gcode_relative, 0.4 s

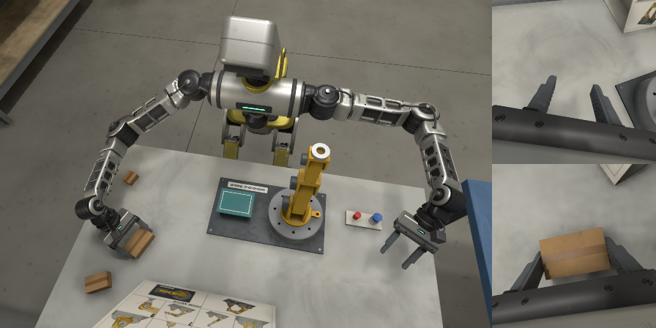R 547 -315 21, 18 46 -87, 93 -36 0, 88. L 481 464 151, 61 -36 -71, -50 -87 0, 54. Base. Camera 712 93 973, -48 -10 -87, -18 98 -1

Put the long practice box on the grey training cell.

T1 G91 G1 X-2.6 Y7.3 Z26.7 A0.0 B0.0 C-3.5 S78.0
